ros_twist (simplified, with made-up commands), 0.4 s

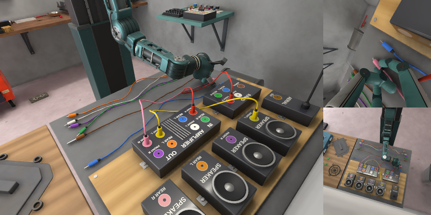R 365 244 17, 1 65 -76, 0 -76 -65, 21, tips 0 29 105, 12 7 151, -12 7 151. Base. Camera 791 -368 436, -63 48 -61, 65 76 -8

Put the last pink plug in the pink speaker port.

twist: {linear: {x: 0.016, y: -0.016, z: 0.071}, angular: {x: -0.12, y: -0.10, z: 0.01}}
gripper: {position: 0.006}
thumb: {thumb_x: 0.000, thumb_y: 0.000, thumb_z: 0.000}
index: {index_x: 0.000, index_y: 0.000, index_z: 0.000}
middle: {middle_x: 0.000, middle_y: 0.000, middle_z: 0.000}
cmd_vel: {linear: {x: 0.000, y: 0.000}, angular: {z: 0.000}}
